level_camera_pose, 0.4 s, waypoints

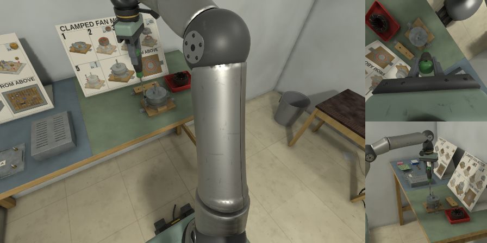R -155 302 565, 0 100 0, -15 0 -99, 31. Base. Camera 539, 0 74 67, 100 0 0
R461576391500600500485500401031 B500500500

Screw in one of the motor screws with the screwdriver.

R462576391500600500570500429023
